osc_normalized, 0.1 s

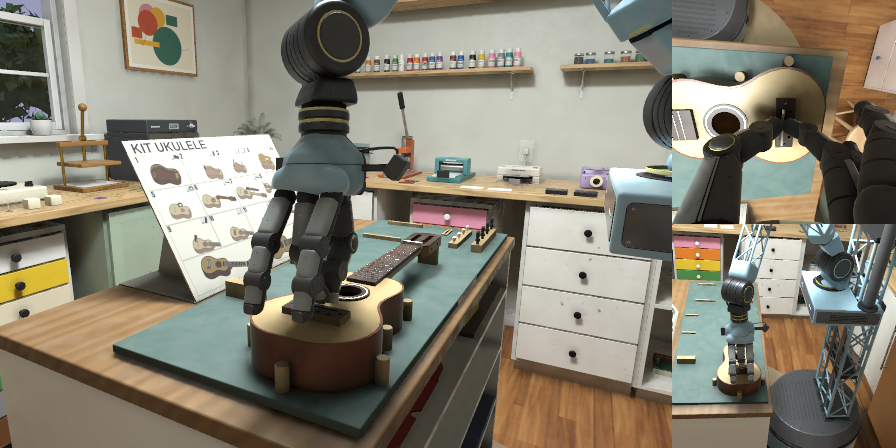R 461 442 113, -7 13 -99, 1 99 13, 0, tips 0 -13 175, 30 95 176, 0 8 178, -30 95 176. Base. Camera 197 908 307, 46 -86 -22, -88 -47 1

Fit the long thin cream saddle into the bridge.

[0.002, -0.001, -0.008, 0.000, 0.000, 0.000, 1.00, 0.000, 0.000, 0.000, 0.000, 0.000, 0.000, 0.000, 0.000, 0.000, 0.000, 0.000, 0.000, 0.000, 0.000, 0.000]
